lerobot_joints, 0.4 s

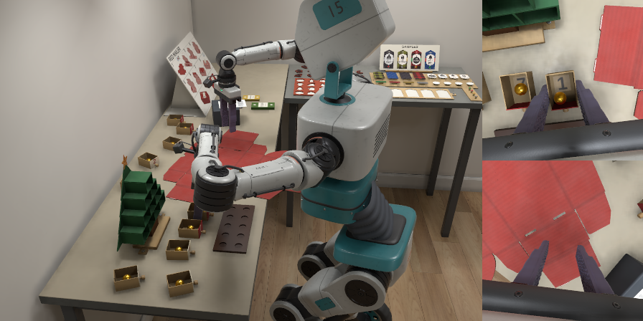R joints 112 28 -108 79 111 -87 -11, 533 -163 875, 0 0 -100, 85 -53 0, 50. L joints 122 68 -118 131 91 -83 81, 379 290 825, 16 6 -98, 35 -94 0, 46. Torso joints 218. Base. Camera -279 1205 1649, 42 -75 -50, -88 -47 -3
{"right_j1.pos": 112.2, "right_j2.pos": 28.0, "right_j3.pos": -108.4, "right_j4.pos": 78.8, "right_j5.pos": 110.6, "right_j6.pos": -86.6, "right_j7.pos": -10.9, "right_grip.pos": 39, "left_j1.pos": 122.1, "left_j2.pos": 67.8, "left_j3.pos": -117.6, "left_j4.pos": 130.6, "left_j5.pos": 90.5, "left_j6.pos": -82.8, "left_j7.pos": 81.0, "left_grip.pos": 36, "t1.pos": 218.2, "forward.pos": 0.0, "left.pos": 0.0, "turn_left.pos": 0.0}

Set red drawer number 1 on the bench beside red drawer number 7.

{"right_j1.pos": 112.2, "right_j2.pos": 28.0, "right_j3.pos": -108.4, "right_j4.pos": 78.8, "right_j5.pos": 110.6, "right_j6.pos": -86.6, "right_j7.pos": -10.9, "right_grip.pos": 39, "left_j1.pos": 121.5, "left_j2.pos": 67.8, "left_j3.pos": -117.8, "left_j4.pos": 130.7, "left_j5.pos": 89.9, "left_j6.pos": -82.3, "left_j7.pos": 81.2, "left_grip.pos": 44, "t1.pos": 218.3, "forward.pos": 0.0, "left.pos": 0.0, "turn_left.pos": 0.0}
